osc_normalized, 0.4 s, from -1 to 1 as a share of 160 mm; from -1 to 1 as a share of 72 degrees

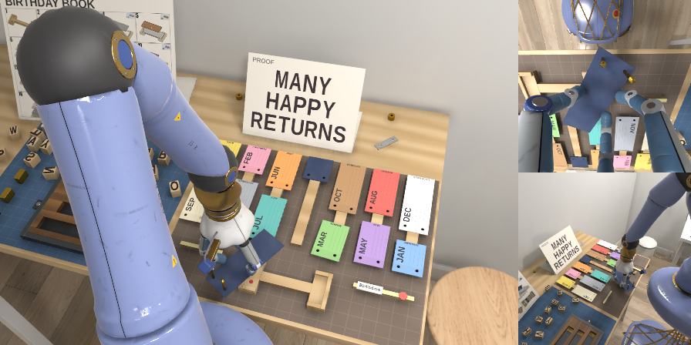R 357 64 71, 0 -3 -100, 51 86 -3, 46, tips 0 -41 147, 21 15 149, -21 15 149. Base. Camera -57 -171 896, 58 24 -78, 30 -95 -7

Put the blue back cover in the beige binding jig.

[0.039, -0.225, -0.010, -0.007, 0.003, -0.468, 0.56, 0.000, 0.000, 0.000, 0.000, 0.000, 0.000, 0.000, 0.000, 0.000, 0.000, 0.000, 0.000]
